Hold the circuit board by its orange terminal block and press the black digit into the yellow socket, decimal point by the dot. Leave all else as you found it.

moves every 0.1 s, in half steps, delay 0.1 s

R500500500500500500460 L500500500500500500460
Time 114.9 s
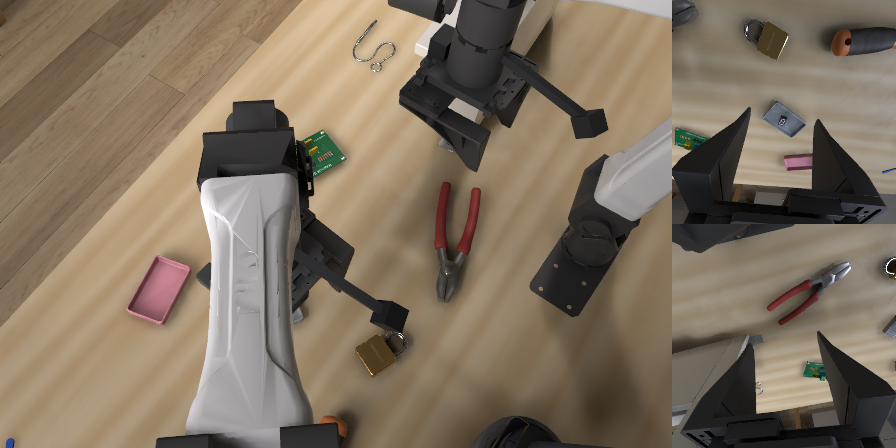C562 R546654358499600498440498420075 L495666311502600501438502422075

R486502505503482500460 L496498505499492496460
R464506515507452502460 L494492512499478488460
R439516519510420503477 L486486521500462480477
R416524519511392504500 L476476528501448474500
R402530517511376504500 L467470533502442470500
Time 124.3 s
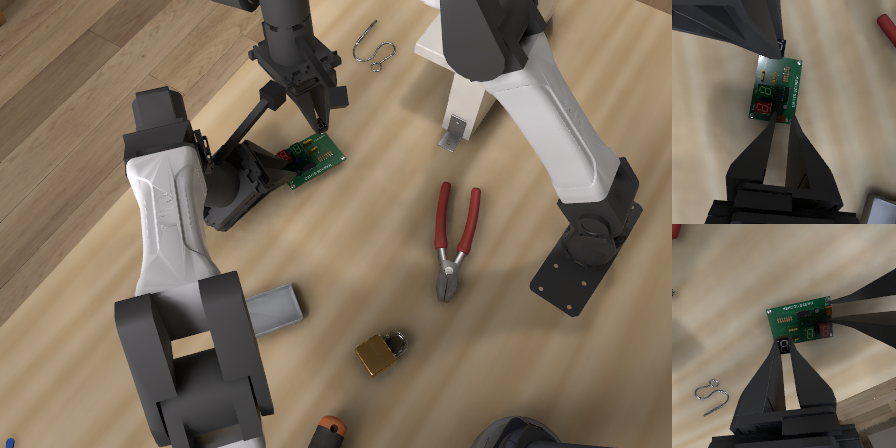C562 R498677380510598485416500446012 L486684369547581535559501419018

hold
hold
L498530507498498497500
L503528510500500497500
L508538507498500497500
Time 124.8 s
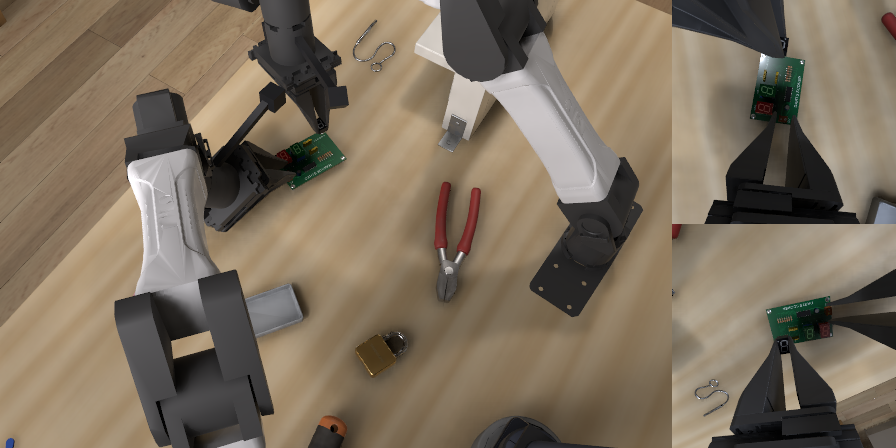C562 R498677380510598485416500446012 L486685369547581536559502419018

L512548503496502495500
L511550501
L508548501496500495500
L507544500
hold
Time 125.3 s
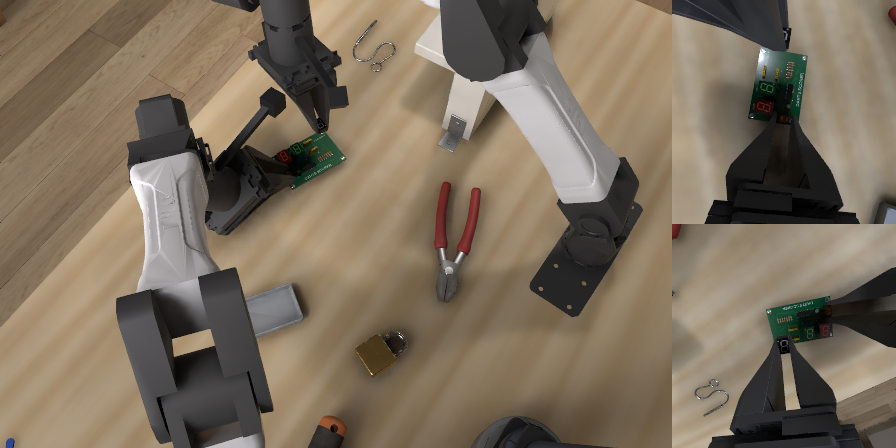C562 R498677380510598485416500446012 L487688369547581536559502419018

hold
hold
hold
L508538497494500495482
hold
hold
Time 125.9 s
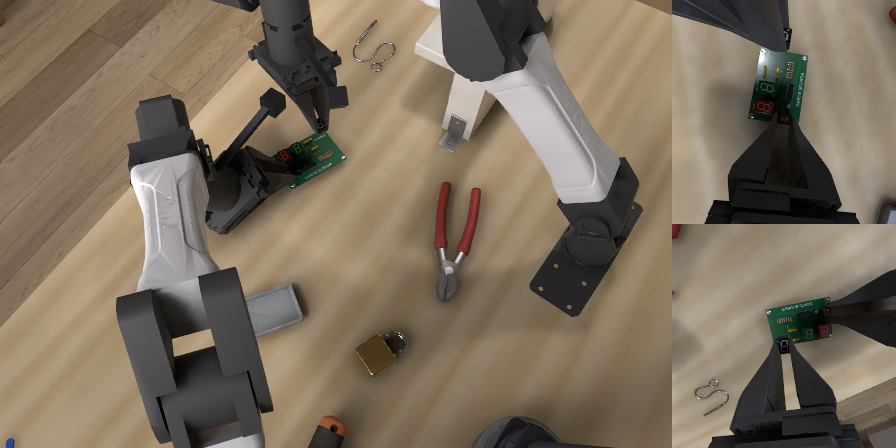C562 R498677380510598485416500446012 L487687370548580536558502419009

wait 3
R488504501505504504500
R480502503514502509500
R472510503521502511500
R471524505523502510500
R480538500516502505500
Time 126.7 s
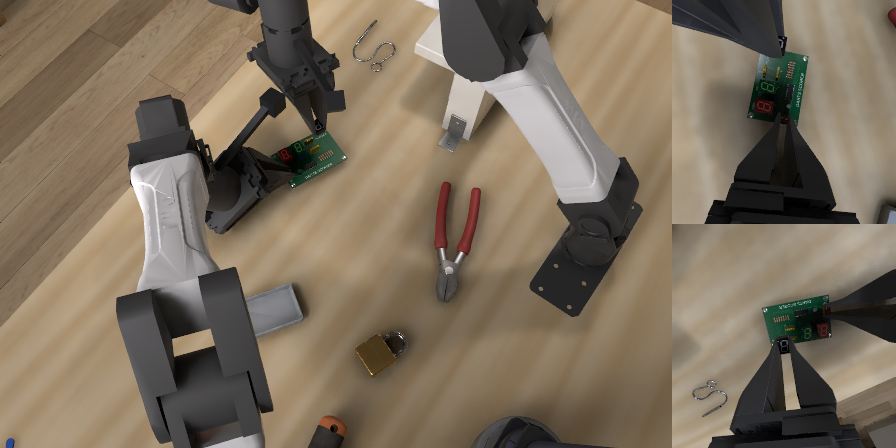C562 R496680380509599488416501446012 L487687370548580536558502419009

R486544498510502500500
R491538502
R497528502506502498500
R500524503
R501520502
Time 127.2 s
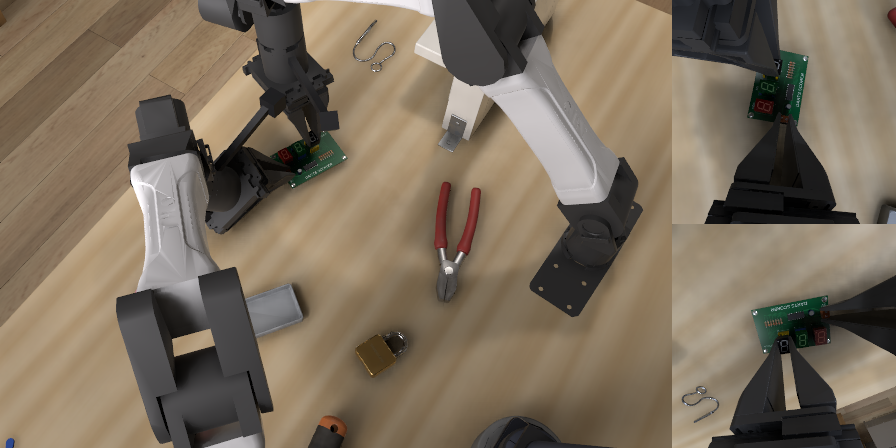C562 R495684380508599491416502446012 L487687370548580536558502419009

hold
R502522503502496496500
R504526505499492496500
R505528504
R506530505
R505532506
R505534506
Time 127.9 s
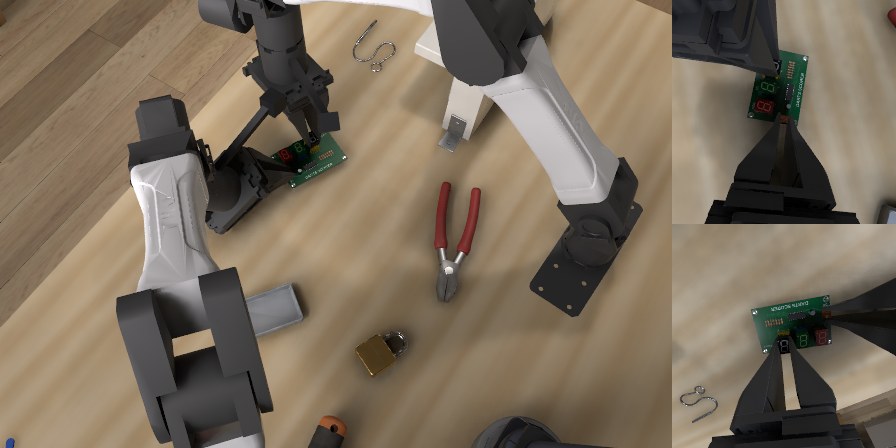C562 R495685380508599491417501445012 L487687370548580536558502419009

R505536504500494493500
hold
R505534504
hold
R505536506 L505536496
R505544506501498494500 L500520497497500500500
R503556508501502494500 L497504500498500501500
R504576509502502493500 L496504498
R504598512506502491500 L496508498497500502500
R505616514507500490500
R507634515
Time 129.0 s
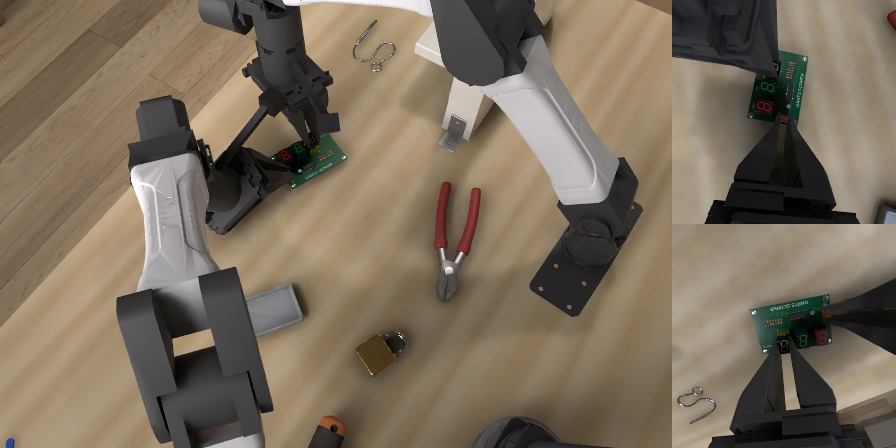C562 R494686380507599491416501445012 L487687370548580536560500420009

R506640518509500488500
R507644520
R507640520
R505630519 L497508500
R500584513507500492500 L496514495499504506500
R495532506503500498500 L497520492498504507500
R494494499503500500500
R498470497500500503500
R499474496 L499508498501504504500
R500486497500502500500 L500498503505504504500
L501496504
R498490501
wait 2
R500526503499500496500 L498498501502502503500
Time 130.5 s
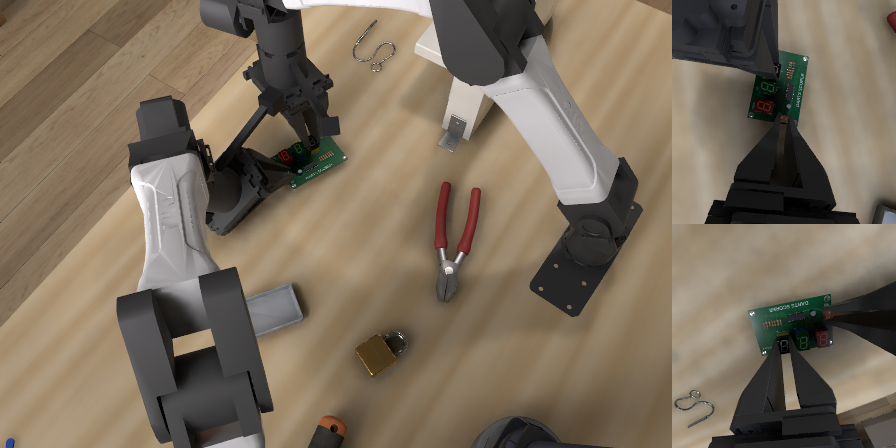C562 R495687380507599491416501445012 L487687370548580536560500420009

R502560506498498491500 L498500501498500501500
R503588510501498489500 L497504500
R505612516502498486500 L496506498497498502500
R509632518503498485500 L496508498
R513652520505498484500
R513666520507498482500
R513676523508496481500
R513676523
R511664521508496484500 L498508497
R505600516506498491500 L496514495495500504500
R497536510503498498500 L494520492494500505500
R496494501500500503500 L496522491
R496466495498500504500 L496520491
R496470495497500502500 L498508497497500502500
R498482497 L498498501501500502500
R497488500498500501500 L498496501
L498496501
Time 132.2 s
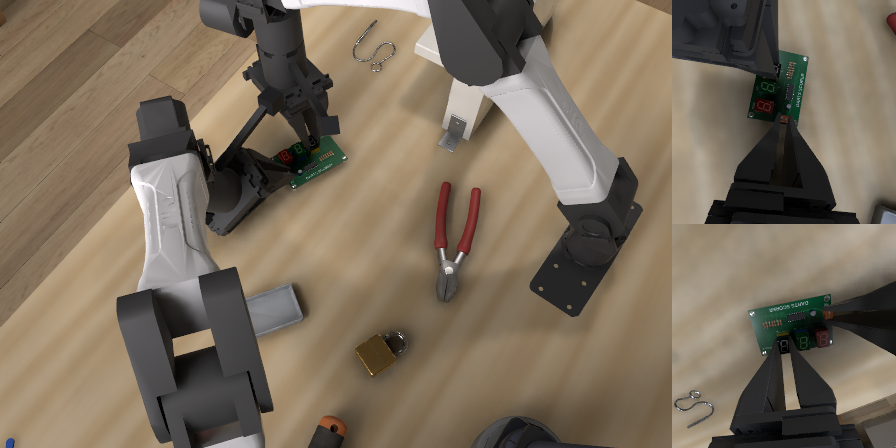C562 R495687380507599490417501445012 L487687369548580535560499420009

hold
hold
R500500500500500500500
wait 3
R500500500500500500510 L498496501501502502510
R500500500500500500505 L498496501501502502507
hold
hold
R500488500498500501500 L498482501
R499458498501500504500 L497450500505500504500
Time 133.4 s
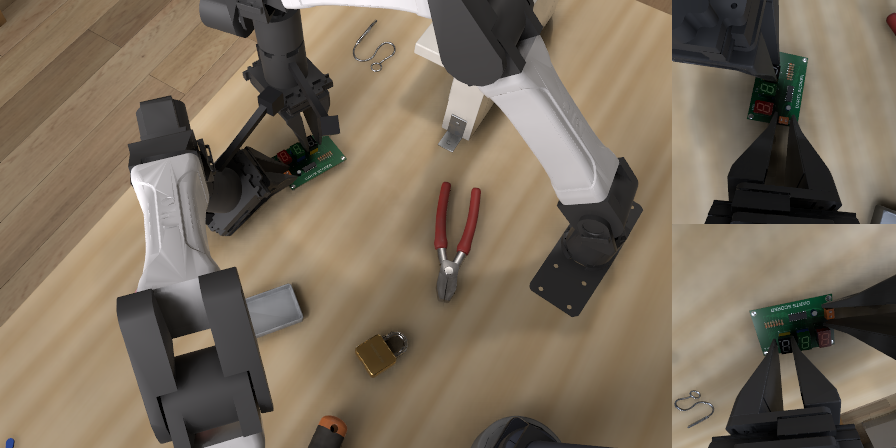C562 R495687380507599490417501445017 L487687369548580535560499420016

R500432497 L499422498
R502412496 L499404498
R492406503 L491382494507502502500
R478420517503500510500 L478360484511502501500
R463436531505500514500 L467356473512504499500
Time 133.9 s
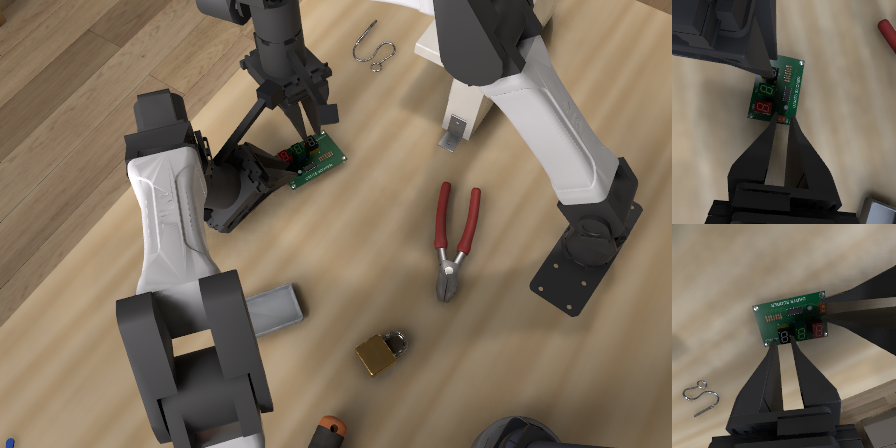C562 R493678381505599491416500445017 L486681369548580535560498420016

R452450539509500518500 L462368466510502500500
R455474537507500515500 L462388471
R477498525 L479416476
hold
R505514506 L506450485
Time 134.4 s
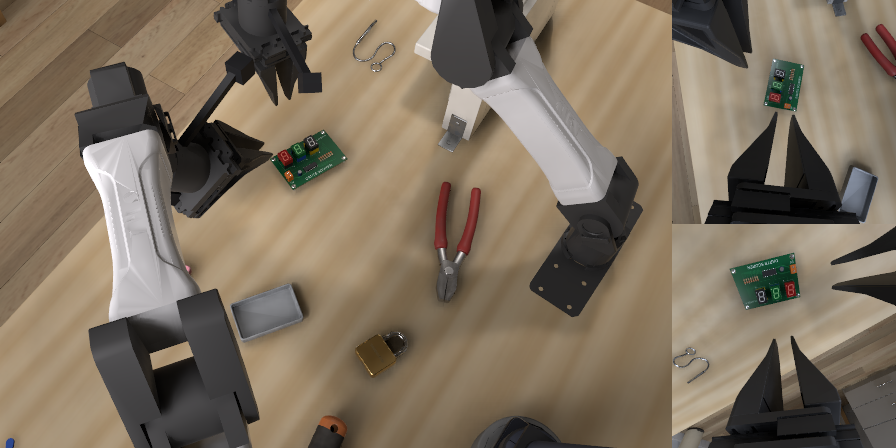C562 R484669387492600498417492445017 L480669366547580537561500421016

hold
hold
hold
hold
R504512505498498497500
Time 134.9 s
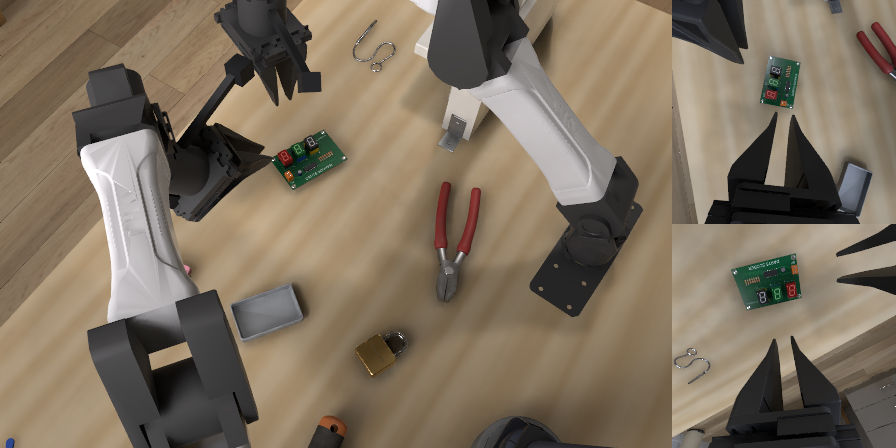C562 R485669386493600497416493446017 L480669365548580535561499421016

hold
hold
hold
hold
hold
